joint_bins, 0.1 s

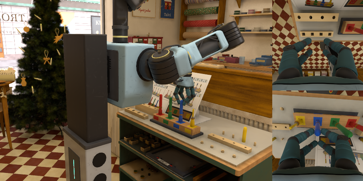R joints 115 19 -116 104 -70 69 161, 418 -33 156, 0 0 -100, -7 100 0, 14, tips 19 -15 131, 19 16 131, -19 8 128, -19 -7 128. L joints 117 77 -111 129 -82 90 -40, 371 282 195, 0 -1 -100, 0 -100 1, 30, tips 18 23 131, 19 -23 131, -19 -23 131, -19 23 131. Torso joints 691. Base. Camera -482 -801 481, 59 77 -23, 79 -61 1

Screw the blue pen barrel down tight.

124 129 132 129 124 129 90 51 128 128 128 128 128 128 128 128 128 128 128 128 128 128 128 128 128 128 128 69 128 128 128 128 128 128 128 128 128 128 128 128 128 128 128 128
